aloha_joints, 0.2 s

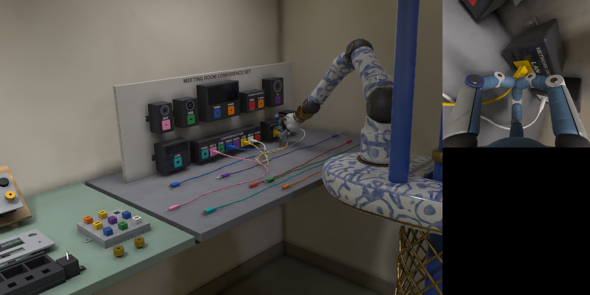R joints 48 58 28 91 -7 -12 30, 703 -284 46, 78 -14 -61, 20 -87 46, 1, tips 0 -10 132, 5 3 130, -8 6 133. Torso joints 513. Base. Camera -556 1263 526, 71 -65 -26, -69 -73 -5
[0.842, 1.010, 0.487, 1.580, -0.129, -0.216, 0.527, 0.01, 0.000, -0.010, 0.132, 0.005, 0.003, 0.130, -0.008, 0.006, 0.133, 0.513, 0.000, 0.000, 0.000]

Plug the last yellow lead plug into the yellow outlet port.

[0.846, 1.009, 0.491, 1.583, -0.131, -0.216, 0.527, 0.14, 0.000, -0.019, 0.133, 0.016, 0.008, 0.133, -0.017, 0.009, 0.133, 0.513, 0.000, 0.000, 0.000]
